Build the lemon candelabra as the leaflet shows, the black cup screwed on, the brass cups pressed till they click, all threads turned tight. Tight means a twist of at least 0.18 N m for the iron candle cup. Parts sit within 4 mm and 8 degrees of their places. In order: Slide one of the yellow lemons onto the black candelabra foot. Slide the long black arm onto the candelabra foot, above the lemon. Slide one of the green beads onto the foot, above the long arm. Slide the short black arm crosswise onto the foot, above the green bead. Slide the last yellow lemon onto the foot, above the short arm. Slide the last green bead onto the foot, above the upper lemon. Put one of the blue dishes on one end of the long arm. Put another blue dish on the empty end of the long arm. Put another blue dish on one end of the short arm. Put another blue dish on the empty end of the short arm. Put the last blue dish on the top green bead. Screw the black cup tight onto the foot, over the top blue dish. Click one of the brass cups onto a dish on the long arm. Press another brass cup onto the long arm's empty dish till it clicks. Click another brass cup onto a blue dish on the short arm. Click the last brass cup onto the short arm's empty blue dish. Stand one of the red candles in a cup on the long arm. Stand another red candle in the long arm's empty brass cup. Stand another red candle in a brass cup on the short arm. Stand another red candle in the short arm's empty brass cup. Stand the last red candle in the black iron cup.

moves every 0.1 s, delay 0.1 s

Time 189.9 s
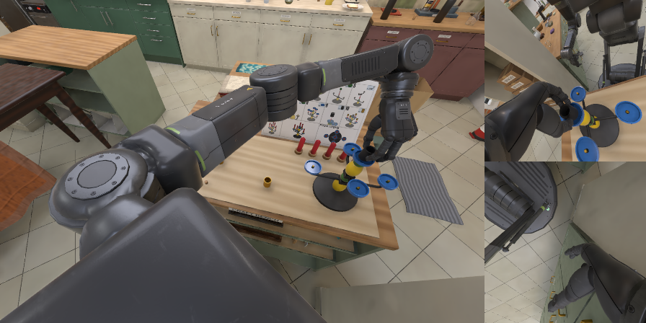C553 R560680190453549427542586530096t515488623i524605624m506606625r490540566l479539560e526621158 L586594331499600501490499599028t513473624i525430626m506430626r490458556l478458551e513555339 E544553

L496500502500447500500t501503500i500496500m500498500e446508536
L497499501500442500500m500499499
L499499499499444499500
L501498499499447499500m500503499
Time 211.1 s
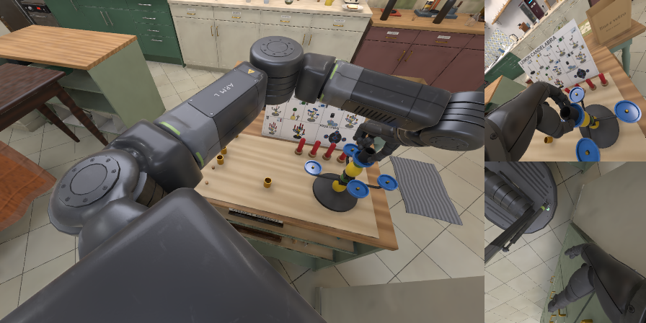C553 R560681190453549427542586530096t515488623i524605624m506606625r490540566l479539560e527621159 L586595330501600499501499400025t515474624i523433625m506434624r490460565l478460558e514544338 E544553

Lt502478493i499510497m500507497r500500497
L499499502500516500500t502477493i498511497r500500497l501499498
L499499503499538500500t502476492i498513496m500509497l501499498e472493520
L498499503499554500500t502477493i498513497r500500497l500500498
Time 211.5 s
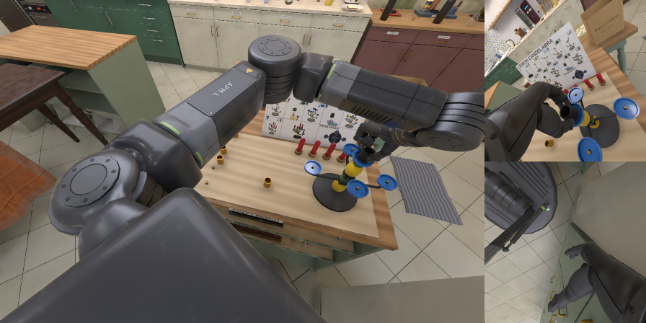C553 R560681190453549427542586530096t515488623i524605624m506606625r490540566l479539560e526621159 L586595330500600499479499402023t515473624i523434625m506435624r490460561l479460555e509542342 E544553

L498499502500558500500t502479493i499512497m500508498r500500497l500500498
L498499502500559500500t501480494i499511497m500506498l500500498e455505524
L499500501500558500500t499483495i499510497r500499497l500499498
L498499501499555499500t499485496i498509498m500505498l500499498e466504514
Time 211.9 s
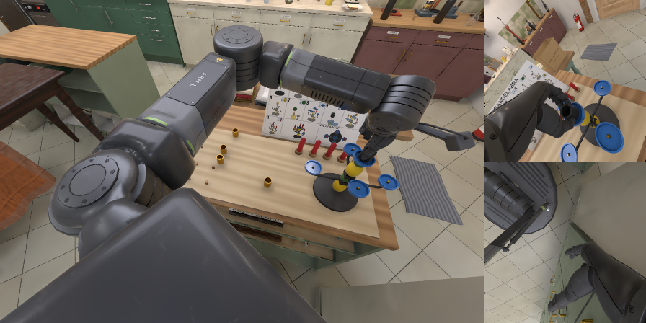C553 R560680190453549427542586530096t515488623i524605624m506606625r490540566l479539560e527621158 L586595330499600500421499439023t517472624i525433625m506435624r490460559l479460553e497542349 E544553

L498499501499550499500t498487497m500504499
L498499502499547499500t499489497r499499499l500499499
L499500501499545500500t498490497i499509497
L499500502499544500500t499492498i499508498r499499499
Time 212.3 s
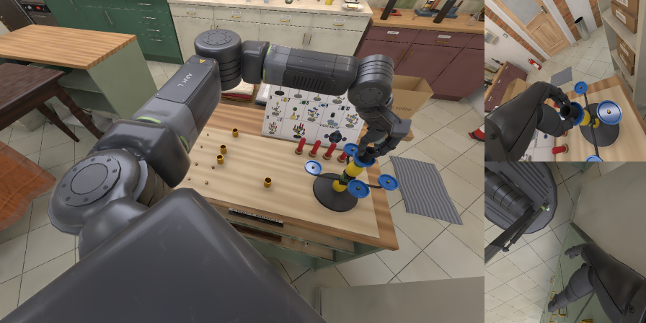C553 R560680190453549427542586530096t515488623i524605624m506606625r490540566l479539560e526621158 L586595330499600500400499509024t516472624i524431626m506433625r490458557l478458551e486547353 E544553

L499499501500546500500t498493498m500505498r500498499
L498499502500549500500t499491498i498510498m500506498e521528492
L498500502499553500500
L498500502499557500500t500490497i498511497
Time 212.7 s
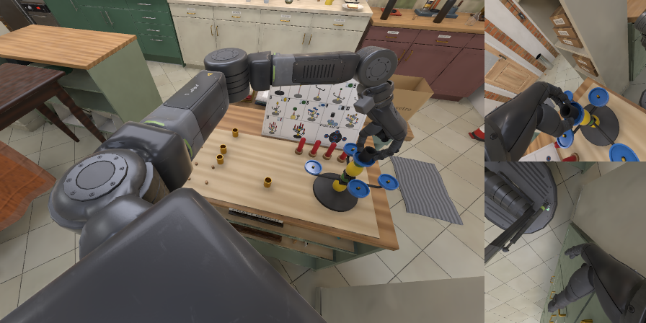C553 R560680190453549427542586530096t515488623i524605624m506606625r490540566l479539560e526621158 L586595330499600501421499561024t515471624i524431626m506433625r490457556l478458551e491553352 E544553

L498500501499558500500t500494498i499508498m500505498
L498500501500557501500t500499500i500502500m500501500
L498500501500549501500t500501500i500499500m500499500
L497499502500514501500t501502500i500498500m500499500e515493489
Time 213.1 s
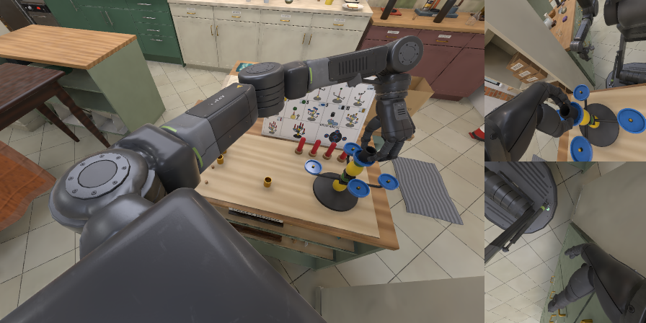C553 R560680190453549427542586530096t515488623i524605624m506606625r490540566l479539560e526621158 L586594330500600501485499599026t514472624i524430626m506432625r490457556l478458551e509555342 E544553

L497500502500475501500t501502500i500498500m500498500
L496500502500450500500t501503500i500497500m500498500
L497500501499443499500t500503500i500497500m500498500
L499499500499443499500m500500499e450500526
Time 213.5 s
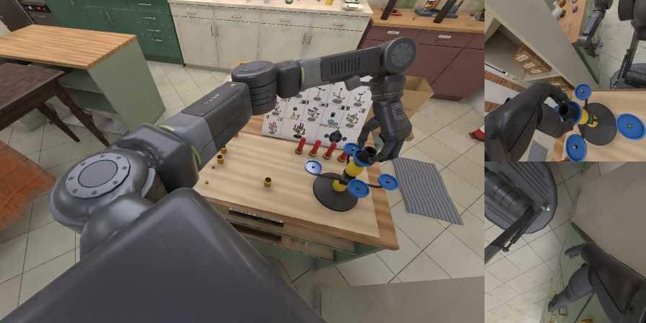C553 R560680190453549427542586530096t515488623i524605624m506606625r490540566l479539560e527621158 L586595331499600501446498584034t515475624i524426626m506426626r490457556l478458551e501557347 E544553

L500499499499445499500
L501498498499448499500m500502499
L500499498499451499500m500502499
L500498498499454499500m500501500
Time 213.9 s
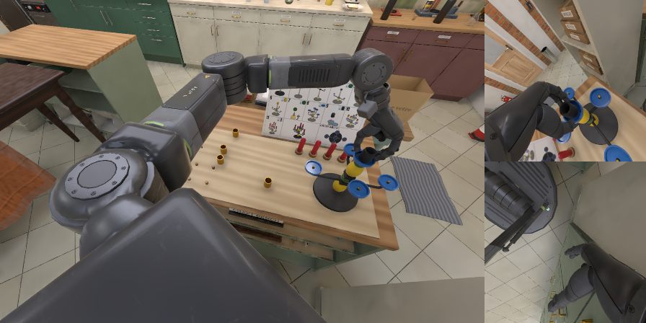C553 R560680190453549427542586530096t515488623i524605624m506606625r490540566l479539560e527621158 L586595331499600500407499536035t515476624i524425626m506427625r490457556l478458551e489555352 E544553

L500499498500455499500t500502500i500502499r500502503l500502502
L500499499500454500500r500501503l500501503
L501499499500451500500i500502500r500502507l501502506
L501499499500446500500r500501505
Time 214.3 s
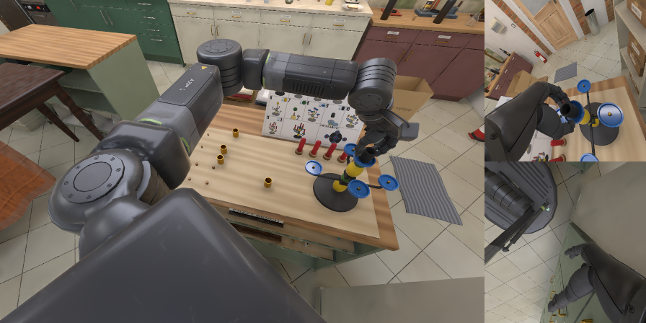C553 R560680190453549427542586530096t515488623i524605624m506606625r490540566l479539560e527621158 L585595330499600499406499466035t515478624i524427625m506428625r490458560l478460554e489548352 E544553

L502500499500443500500r500501504
L502500499500442500500r500500502l500500502e543494480
L501500500500441500500t500497501i500506500m501504501r500501503l500500503
L500499500500440501500e547496471
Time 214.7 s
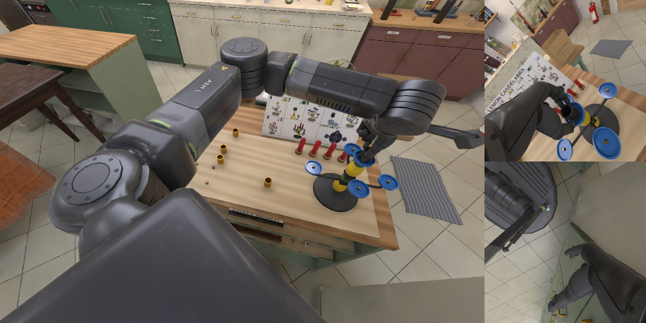C553 R560680190453549427542586530096t515488623i524605624m506606625r490540566l479539560e527621158 L586595330501600499458499409034t515478624i524428626m506429625r490459564l479461558e504546345 E544553

Re500499499 L500499499500461501500t500496500i500506499m500504500e531489478
L500499500501504501500t500498499i499502499m500501499
L499500501500540501500t501491498i499504499m500504498r500499499l500500498
L497500502499556500500t502484496i499508498m500507498r500500497
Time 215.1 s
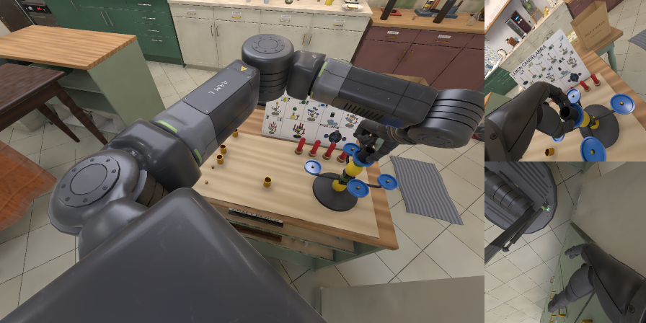C553 R560680190453549427542586530096t515488623i524605624m506606625r490540566l479539560e526621159 L586595330500600500466500406027t515475624i524433625m506433625r490460566l479461560e506544344 E544553

L497500502499559500500t502475492i499513496m499510496l501500497
L498500501500558500500t501475492i498514496m499510497r500500497
L499500501500557500500t499477493i498515496r500500497l501499498
L499499501500553500500t499480494m500509497r500500497l500500498e472507511
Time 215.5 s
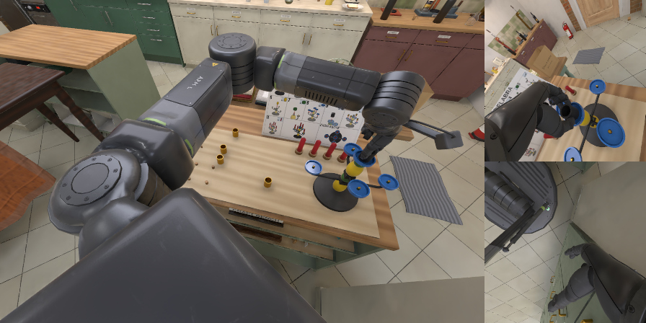C553 R560680190453549427542586530096t515488623i524605624m506606625r490540566l479539560e527621158 L586595330499600500410499457023t517472624i524432625m505435624r490460562l479460557e491547352 E544553

L498499502499550499500t499482495i498514497m500508497r500500497l500500498
L498499502499547499500t498486496i498511497m500507497r500500497l500500498
L498500502499546500500t498489497i498510498m500506498l500499498
L498500502499546500500t497493498i499508498m501504499r500499498l500499498
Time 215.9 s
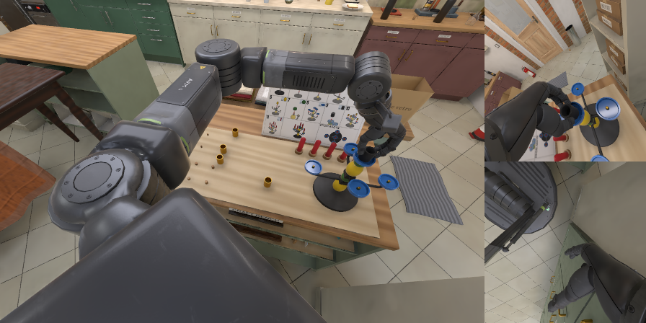C553 R560680190453549427542586530096t515488623i524605624m506606625r490540566l479539560e526621158 L586595330499600500401499514023t516471624i524432626m505434625r490460559l479460554e486549353 E544553

L498500501499548500500t497495499r500499498l500499498
L498500501499551500500i499508498l500499498
L498500501500556500500t497496499i498509498r499499499
L498500501500558501500t498497499i499507499m500504499
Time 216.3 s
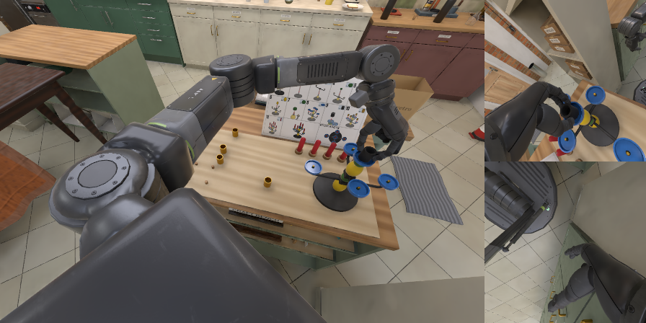C553 R560680190453549427542586530096t515488623i524605624m506606625r490540566l479539560e526621158 L586595331500600501438499578024t515471624i524430626m506433625r490459557l478459552e497556349 E544553

L497500500499558501500t500499500i500503500m500501500r500500501
L495500500499555501500t502501500i501501500m500498500l500501501
L497498500500491500500t502502500i500500499m501497500e491500506
Lt501503500i500500499m501497500
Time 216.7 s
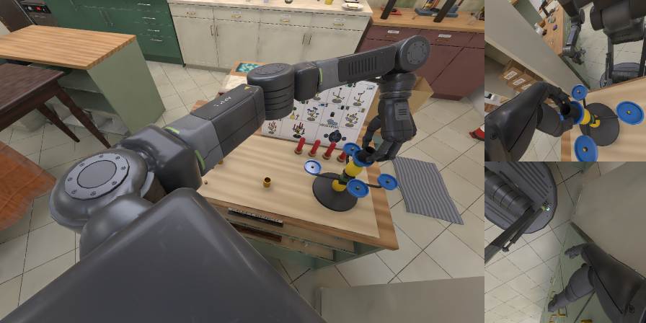C553 R559680190453549427542586530096t515488623i524605624m506606625r490540566l479539560e526621158 L586595331500600501495499600026t515472624i525429627m506432625r490459558l478459552e513554338 E544553

L496498502499475499500t500503500i500498499m500497500
Lt500504500i500498500m500497500
Li500498500
Lt500504500i499497500m500498499
